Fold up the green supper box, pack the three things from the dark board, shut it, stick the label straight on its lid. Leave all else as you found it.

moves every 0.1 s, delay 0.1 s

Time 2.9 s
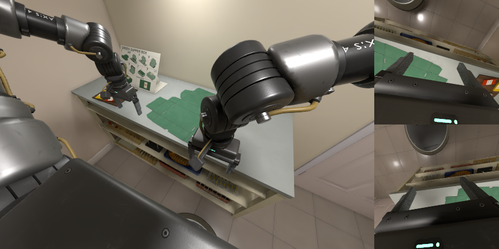C547 R520592297500600500409500542110e579505293 L433598368500600500409500541110e396498327

hold
R500498500 L500498500
R500492500e500493500 L500492500e500493500
R500484500e500484500 L500484500e500484500
R500477500e500477500 L501476500e500477500
R500472499e501473498 L500471499e500474498
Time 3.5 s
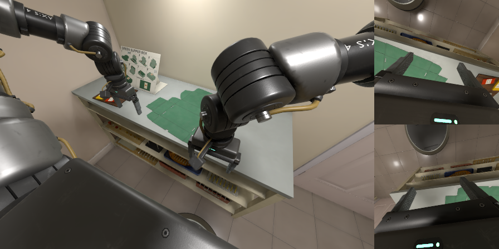C547 R520592297500600500409500542110e579505292 L433598368500600500409500542110e396498326

R500472499e501474498 L500472499e500474498
R501475499e501476499 L500475499e500476499
R500478500e500478500 L501478500e500477501
R500476500e500476500 L500476501e500477500
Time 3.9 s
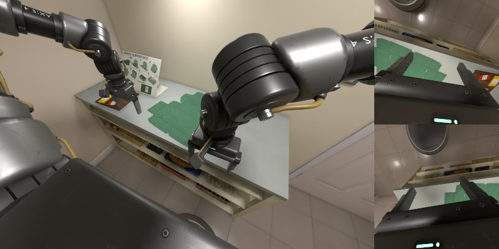C547 R520591297500600500409500542110e579504292 L433597368500600500409500542110e396497326

R500476500e500476500 L500476501e500476500
R500476500e500477500 L500476500e500476500
R500478499e500478501 L500478499e500477501
R500477500e500476500 L500476499e500476500
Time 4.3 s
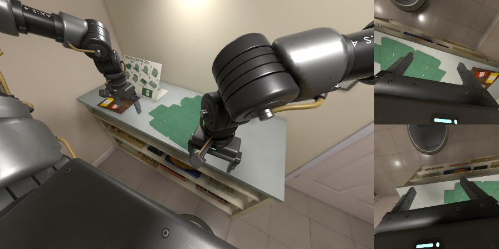C547 R520591297500600500409500542110e579504292 L433597368500600500409500542110e396497326

R500479500e500477501 L500478499e500477501
R500483500e499481502 L501483500e500480503
hold
L500498500
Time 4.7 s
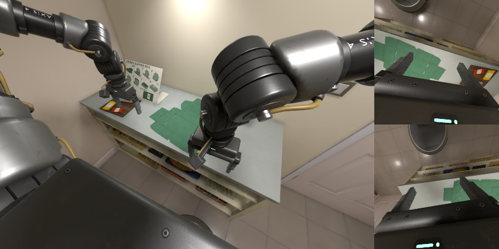C547 R520592297500600500409500542110e579505292 L433597368500600500409500541110e396497326

hold
hold
hold
hold
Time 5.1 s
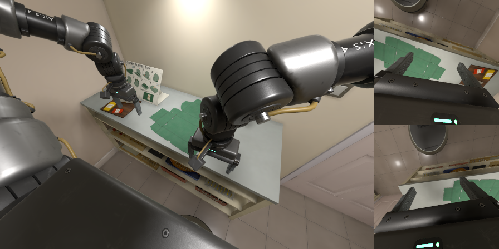C547 R520593297500600500409500542110e579505292 L433598368500600500409500542110e396498326

R501499500 B500500501
B500500506
B500500514
B500500523
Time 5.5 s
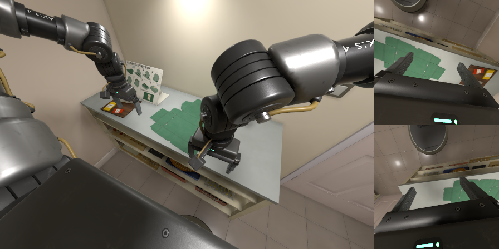C547 R520592297500600500409500542110e579505293 L433598368500600500409500542110e396498327

B500500531
L498500499 B500500538
R498499499 B500500545
B500500552
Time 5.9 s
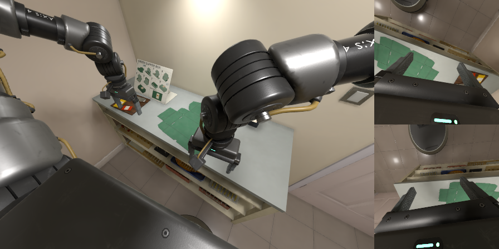C547 R520592297500600500409500542110e578505294 L433598368500600500409500541110e394498325

L499499499 B500500558
R500500500 B500500565
R499500500 B500500569
B500500574
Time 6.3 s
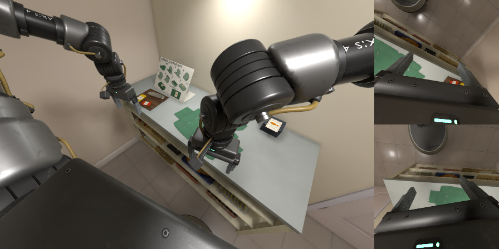C547 R520592297500600500409500542110e578505292 L432598368500600500409500542110e395498326

B500500579
B500500583
B500500585
B500500587
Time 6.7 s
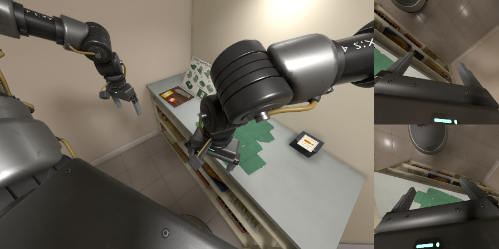C547 R520592297500600500409500542110e576505295 L432598367500600500409500542110e392498323

L499500499 B500500588
B500500589
B500500588
B500500587
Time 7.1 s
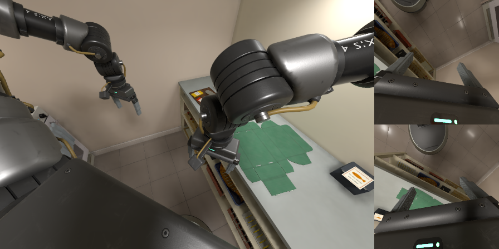C547 R520592297500600500409500542110e576505295 L432598367500600500409500542110e392498323

B500500586
B500500583
B500500580
B500500576
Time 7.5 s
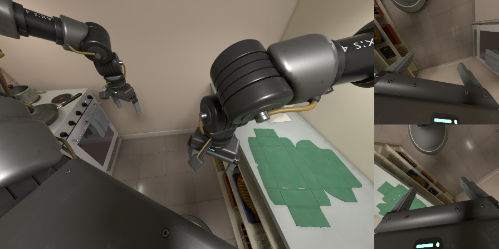C547 R520592297500600500409500542110e579505292 L432598367500600500409500542110e396498326

B500500572
B500500567
L501499500 B500500561
L502499500 B500500554
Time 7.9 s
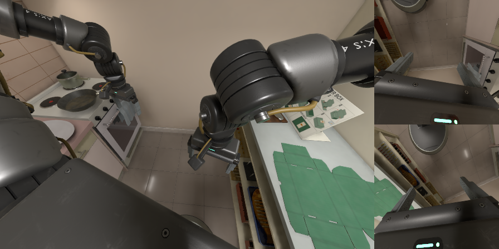C547 R520592297500600500409500542110e577505294 L432598367500600500409500542110e394498324

B500500547
B500500539
B500500533
B500500525
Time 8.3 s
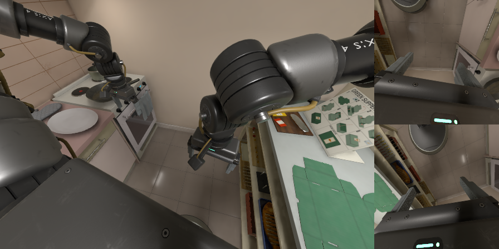C547 R520592297500600500409500542110e579505292 L433598368500600500409500541110e396498326

L501500500 B500500517
R502500499 L502500500 B500500509
B503500503
B511500500
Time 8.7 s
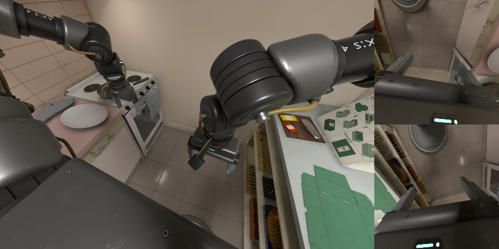C547 R520592297500600500409500542110e579505293 L433598368500600500409500542110e396498327

B523500499
B535500499
B546500500
B555500500
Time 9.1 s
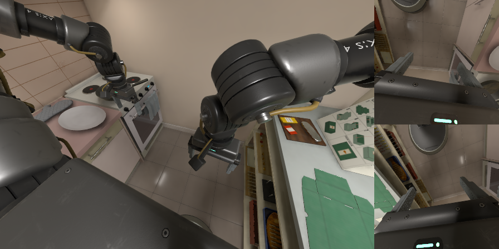C547 R520592297500600501409500542110e580505294 L433598368500600501409500542110e397498328

R501501503 B562500500
B566500500
B570500501
B571500501
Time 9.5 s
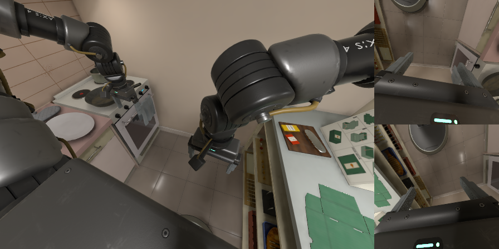C547 R520592297500600500409500542110e579505292 L433598368500600500409500542110e396498326

B569500500
B565500500
B558500500
B551500500
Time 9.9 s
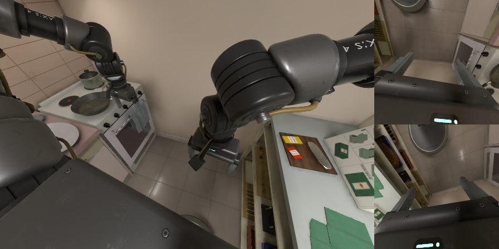C547 R520592297500600500409500542110e579505292 L433599367500600500409500542110e396498326

B542500500
B532500500
B520500500
hold
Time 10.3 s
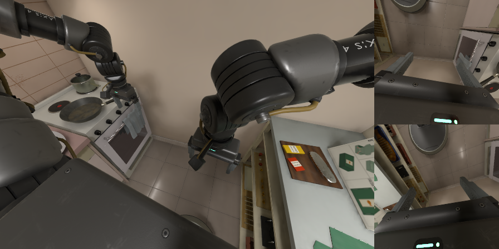C547 R520592297500600500409500542110e579505292 L433598367500600500409500542110e396498326

B501500496
B499500490
B499500481
B500500473
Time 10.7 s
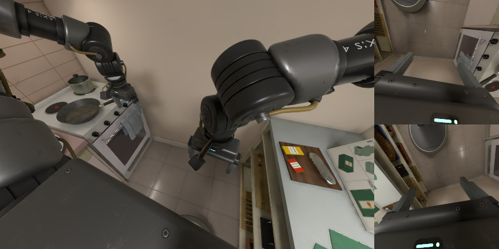C547 R520592297500600500409500542110e580505293 L433598368500600500409500542110e398498328

L504501503 B500500465
B500500459
R502500500 L502499501 B500500452
B500500446
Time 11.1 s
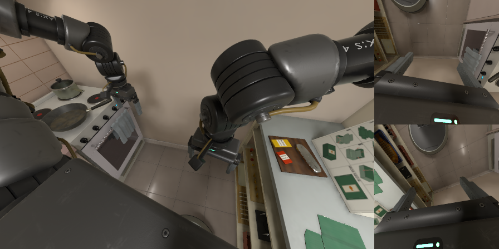C547 R520592297500600500409500542110e579505292 L433599368500600500409500542110e396498326

B500500440
B500500435
B500500430
B500500424
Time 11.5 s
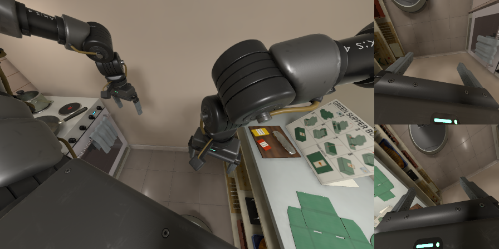C547 R520592297500600500409500542110e579505293 L433598368500600500409500542110e397498327

L502500500 B500500421
B500500418
B500500414
B500500413
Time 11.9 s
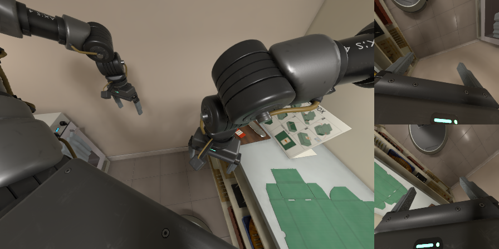C547 R520592297500600500409500542110e579505292 L434598368500600500409500542110e397498327

B500500413
B500500410
B500500409
B500500412
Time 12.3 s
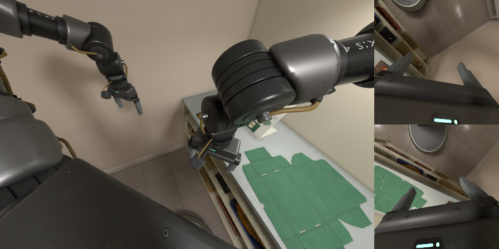C547 R520592297500600500409500542110e579505292 L434598368500600500409500542110e397498327

B500500412
B500500415
B500500417
B500500422
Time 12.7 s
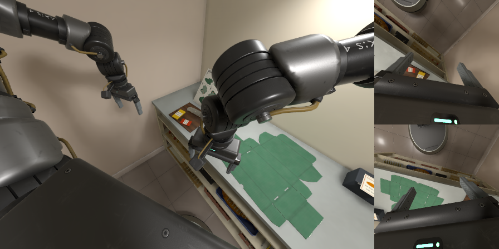C547 R520592297500600500409500542110e579505292 L433598368500600500409500542110e397498327

B500500425
B500500428
B500500433
L500499499 B500500440
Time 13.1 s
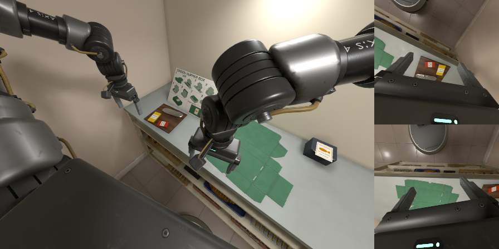C547 R520592297500600500409500542110e579505292 L434598368500600500409500542110e397498327

B500500446
L498500499 B500500452
B500500458
B500500465
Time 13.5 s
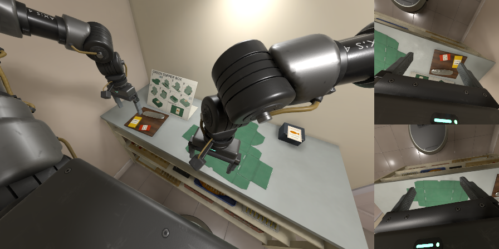C547 R520592297500600500409500542110e579505292 L433598368500600500409500542110e396498327

B500500473
B500500481
L499500499 B500500488
R498500500 L498500499
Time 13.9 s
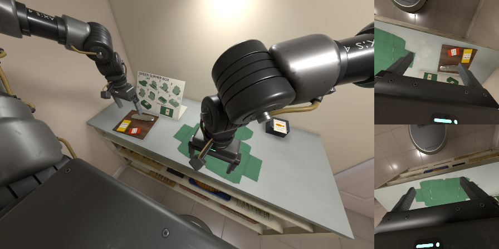C547 R520592297500600500409500542110e579505292 L433598368500600500409500542110e396498327

hold
hold
hold
hold
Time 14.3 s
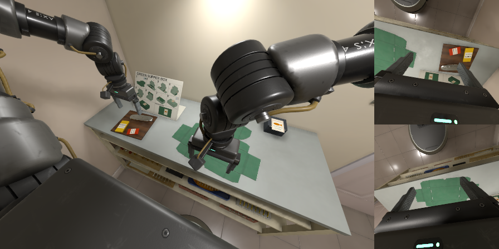C547 R520592297500600500409500542110e579505293 L433598368500600500409500542110e396498327

hold
L500500500
L497499502501500499500
L494499505502501498500
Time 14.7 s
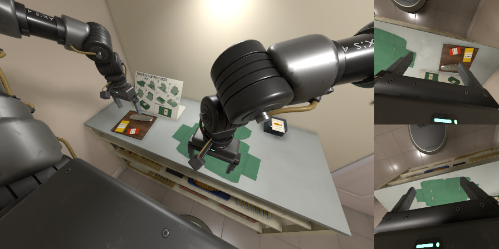C547 R520592297500600500409500542110e579505293 L433598368500600500409500542110e396498327

L489498508503502497500
L485498511505503495500e482506489
L480498515506504494500e476508485
L476499517508505493500e472512483
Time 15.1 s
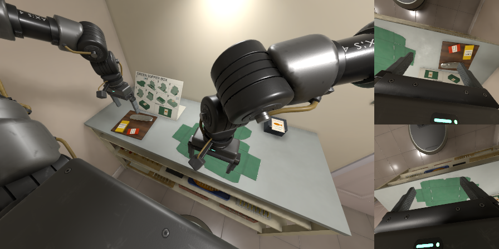C547 R520592297500600500409500542110e579505292 L429598371504600504410502544110e392500324

L472501519510506492500e469517481
L468504521511507492500
L466508522513507492500
L466513523514508492500
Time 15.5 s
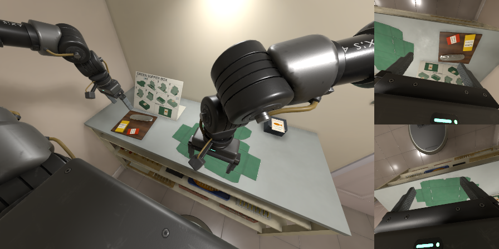C547 R520592297500600500409500542110e579505293 L419598378515598515414505551110e380505317

L468519523515510493500
L470526523516511494500e470549484
L476534524517512495500e473556486
L485541525517514497500e479563492
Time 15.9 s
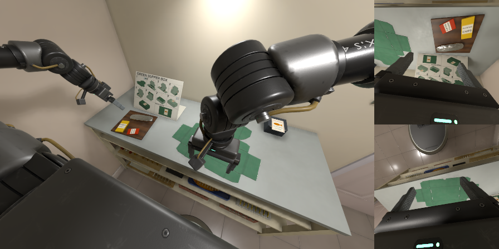C547 R520592297500600500409500542110e579505293 L407605386527592530422503562110e367521310

L496546527518516499500e488566500
L508550528518517501500e495567506
L523552530518519502500e505567513
L536552532518520505500e514564519
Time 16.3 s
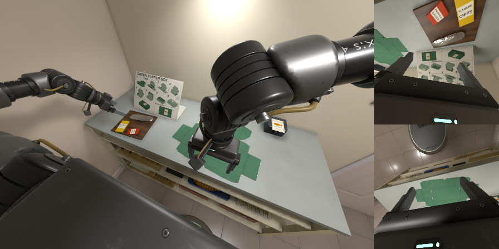C547 R520592297500600500409500542110e579505293 L404621396537582543435490576110e362545309

L549548534518521507500e524558528
L561546533517522509500e532552532
L572543530515522510500e540545538
L580538526512522510500e547537541
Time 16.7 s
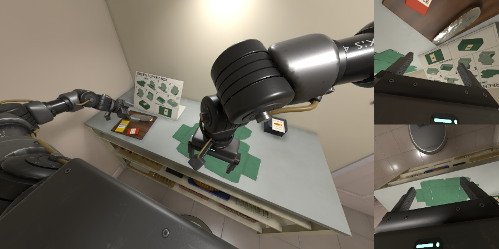C547 R520592297500600500409500542110e579505292 L420640408544575549459468585110e370568318

L584532521509520511500e553528544
L584526516506519512500e556518542
L581520511505517513500e558509542
L576512509504516513500e558501538
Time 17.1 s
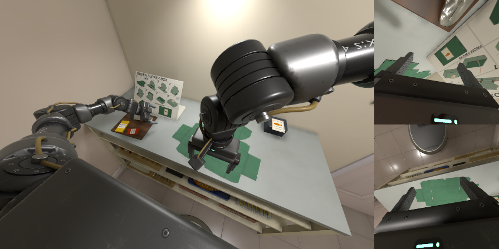C547 R520592297500600500409500542110e579505292 L450654417547575546489453588110e389580334

L568505508505515514500e556494534
L560498509505513514500e554489530
L552493510506512514500e551485526
L544488511507511514500e547482522
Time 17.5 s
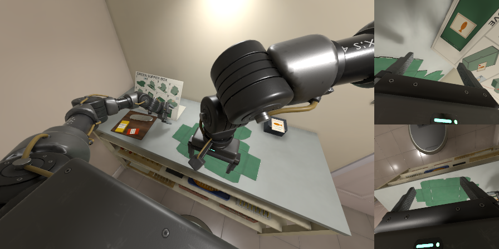C547 R520592297500600500409500542110e579505292 L477657421542580542516448584110e410579347

L536486511507510513500e541481517
L529485511507508511500e534481513
L523485510506506509500e529484510
L517487508506505508500e522488507
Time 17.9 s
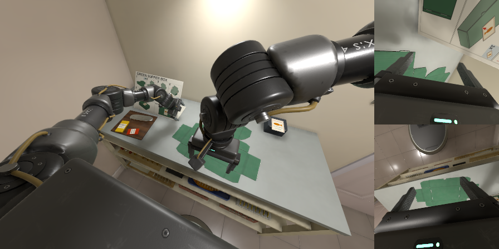C547 R520593297500600500409500542110e579505293 L492652425534583544535445576110e426572354

L511489506504503506500e516490505
L506494504503502504500
hold
L501500500
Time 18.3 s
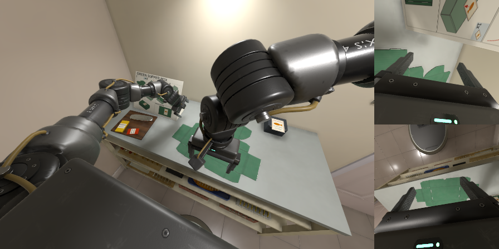C547 R520592297500600500409500542110e579505292 L497647428530583547543444571110e432567356

hold
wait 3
L501499499
hold
hold
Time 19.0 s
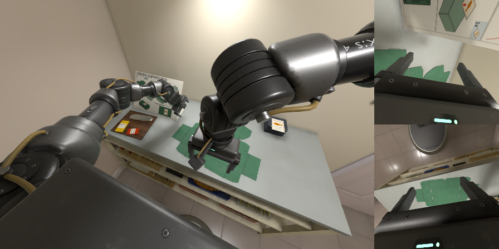C547 R520592297500600500409500542110e579505292 L497648428529583548544444570110e433567356

hold
R500500500500522500490e497490495 L502502499500500500460
R500500500500544500500 L504504498500500500460
R500500499500559500500 L505505497500500500460
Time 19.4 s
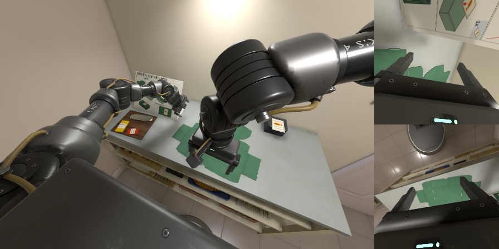C547 R520592297500600500417500555110e579504292 L498648428529583548544444570105e433567356

R500500499500561500500 L505505497500500500460
R501500500500562500500e499496498 L505506497500500500460
R500500500500562500500e498490495 L505506497500500500472
R500499500500562500500 L504505496
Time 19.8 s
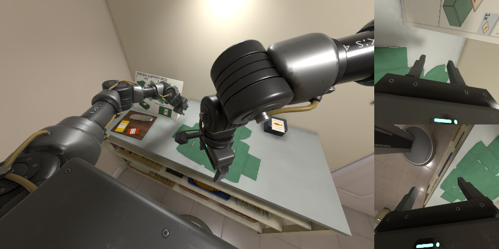C547 R520592297500600500481500598100e578504292 L499650426529583547544444570047e434569356

R499499499500561500500 L504504496
R500499500500562500500 L505505496
R501500500500562500500 L506506497
R501501500500562500500e500501501 L506506497
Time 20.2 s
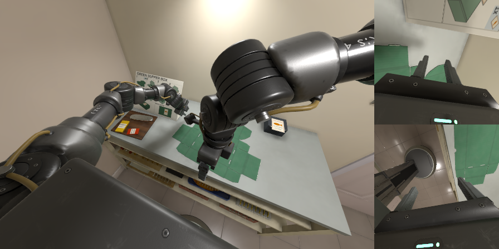C547 R520592297500600500557500582100e578503292 L501652425530583548544444570041e436570356

R503502502501558500500e499492496 L505506497
R514513511503544500500 L504505497
R528525522506527500500 L503505497
R539535529507515500500 L505505498
